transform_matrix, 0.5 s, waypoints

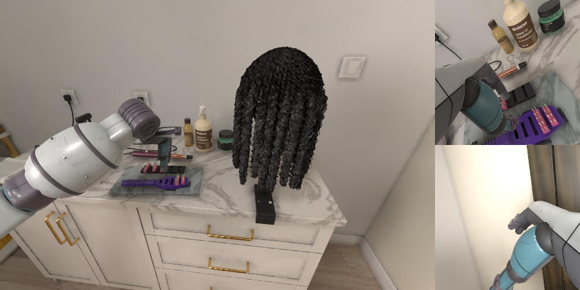R 437 -559 554, 80 -12 -58, 17 -89 42, 119, tips 21 -14 152, 30 130 154, 6 130 155. L 823 260 89, 1 1 -100, -99 -16 -1, 22, tips 21 -28 154, 22 -88 155, 8 -55 93. Base. Head 6 29. Camera 261 9 483, 87 9 -48, 10 -100 0
right matrix: 0.570 0.173 0.803 0.437 0.442 -0.888 -0.122 -0.559 0.692 0.425 -0.583 0.554; gripper: 0.119; thumb: 0.021 -0.014 0.152; index: 0.030 0.130 0.154; middle: 0.006 0.130 0.155
left matrix: 0.156 -0.988 0.007 0.823 -0.988 -0.156 0.010 0.260 -0.008 -0.008 -1.000 0.089; gripper: 0.022; thumb: 0.021 -0.028 0.154; index: 0.022 -0.088 0.155; middle: 0.008 -0.055 0.093
base: 0.000 0.000 0.000
head: 0.098 0.498

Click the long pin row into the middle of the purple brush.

right matrix: 0.571 0.173 0.802 0.437 0.442 -0.889 -0.123 -0.559 0.692 0.425 -0.584 0.554
left matrix: 0.106 -0.994 0.010 0.864 -0.994 -0.106 0.009 0.359 -0.008 -0.011 -1.000 0.084; gripper: 0.044; thumb: 0.021 -0.014 0.153; index: 0.021 -0.102 0.155
